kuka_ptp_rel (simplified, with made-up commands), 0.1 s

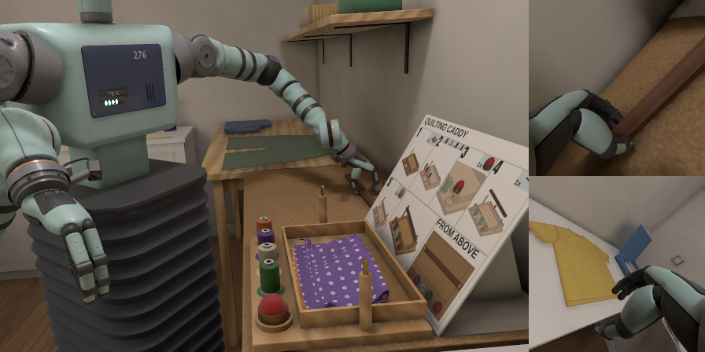R joints 2 22 8 140 42 -108 57, 400 -333 195, 25 -8 -97, 93 -26 26, 45, tips 13 10 105, 18 68 105, 3 68 105. L joints 3 83 -39 96 38 -44 99, 361 558 14, 0 -1 -100, -79 -61 1, 21, tips 13 -22 104, 18 -56 105, 3 -56 105. Torso joints 310. Base. Camera 793 -541 424, -56 78 -29, 82 57 -7

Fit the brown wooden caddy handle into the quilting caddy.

L: PTP_REL {A1 -3.02, A2 3.10, A3 1.56, A4 3.55, A5 -0.75, A6 -0.08, A7 3.02}
L: GRIP(6.3)
